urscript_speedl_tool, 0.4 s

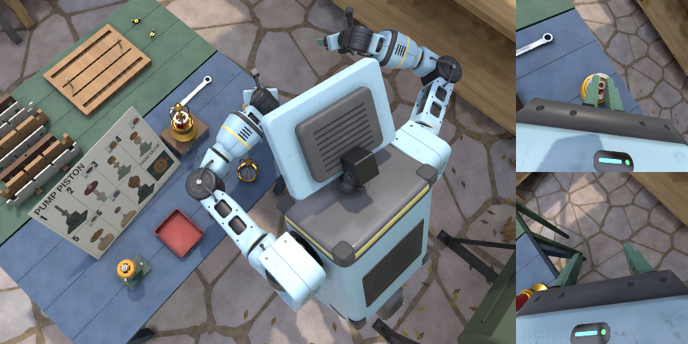R 337 1218 915, -22 78 58, 94 0 35, 76. L 80 1279 733, -6 76 64, 100 0 10, 12. Base. Camera 1407, 6 95 32, 100 -7 0

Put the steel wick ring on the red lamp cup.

speedl(in_tool([0.000, 0.000, 0.000, 0.00, 0.00, 0.00]), a=5) # right
rq_move(79) # right
speedl(in_tool([0.003, 0.001, -0.003, 0.00, 0.01, 0.00]), a=5) # left
rq_move(169) # left
set_base([0.000, 0.000, 0.000])
